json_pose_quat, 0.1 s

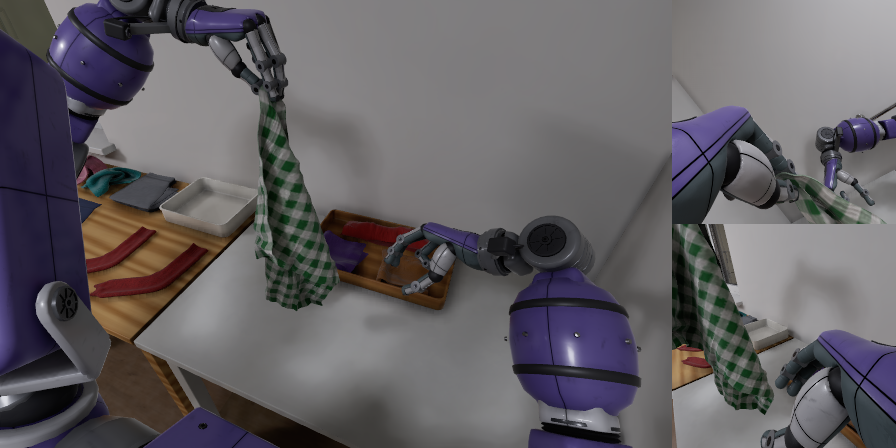R 491 -240 1051, -34 58 -74, 78 61 13, 45, tips 15 17 124, 24 77 126, 7 77 125, -10 41 66. L 502 -30 1318, 4 -52 -86, -7 85 -52, 0, tips 15 -39 125, 23 -50 125, 8 -49 126, -10 -43 56. Base. Camera 84 -318 1468, 71 34 -61, 41 -91 -3
{"right": {"position": [0.491, -0.240, 1.051], "rotation": [0.294, -0.386, -0.849, -0.210], "gripper": 0.045, "thumb": [0.015, 0.017, 0.124], "index": [0.024, 0.077, 0.126], "middle": [0.007, 0.077, 0.125], "ring": [-0.010, 0.041, 0.066]}, "left": {"position": [0.502, -0.030, 1.318], "rotation": [0.012, -0.041, 0.962, -0.268], "gripper": 0.000, "thumb": [0.015, -0.039, 0.125], "index": [0.023, -0.050, 0.125], "middle": [0.008, -0.049, 0.126], "ring": [-0.010, -0.043, 0.056]}, "base": [0.000, 0.000, 0.000]}

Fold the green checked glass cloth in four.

{"right": {"position": [0.495, -0.237, 1.030], "rotation": [0.327, -0.420, -0.816, -0.225], "thumb": [0.015, 0.016, 0.124], "middle": [0.006, 0.077, 0.125], "ring": [-0.010, 0.041, 0.065]}, "left": {"position": [0.503, -0.031, 1.320], "rotation": [0.011, -0.041, 0.961, -0.272], "thumb": [0.017, -0.061, 0.117], "index": [0.022, -0.042, 0.121], "middle": [0.005, -0.038, 0.120], "ring": [-0.010, -0.042, 0.056]}}
